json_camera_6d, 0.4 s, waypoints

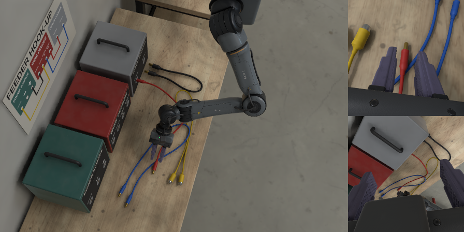R -206 -545 1734, -5 52 85, 85 -43 31, 94. L -74 181 1927, -22 90 38, -96 -28 10, 28. Base. Camera 1913, 2 -41 -91
{"right": {"position": [-0.206, -0.545, 1.734], "rotation": [-0.532, -0.735, 0.420, 0.845, -0.433, 0.313], "gripper": 0.094}, "left": {"position": [-0.074, 0.181, 1.927], "rotation": [-0.194, 0.340, -0.920, -0.955, -0.279, 0.099], "gripper": 0.028}, "base": [0.000, 0.000, 0.000]}

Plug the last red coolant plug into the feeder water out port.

{"right": {"position": [-0.206, -0.545, 1.734], "rotation": [-0.532, -0.735, 0.420, 0.845, -0.433, 0.313], "gripper": 0.094}, "left": {"position": [-0.082, 0.208, 1.956], "rotation": [-0.200, 0.388, -0.900, -0.956, -0.279, 0.092], "gripper": 0.028}, "base": [0.000, 0.000, 0.000]}
